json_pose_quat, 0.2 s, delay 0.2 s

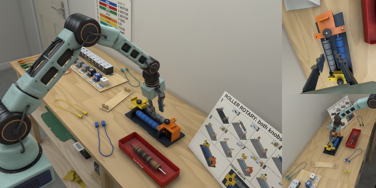R 667 7 88, 24 0 -97, -97 -2 -24, 37. Base. Camera -72 -739 888, 54 63 -56, 77 -64 2
{"arm": {"position": [0.667, 0.007, 0.088], "rotation": [0.087, -0.710, 0.693, -0.086], "gripper": 0.037}, "base": [0.000, 0.000, 0.000]}

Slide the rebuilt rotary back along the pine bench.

{"arm": {"position": [0.670, 0.007, 0.073], "rotation": [0.087, -0.710, 0.694, -0.085]}}
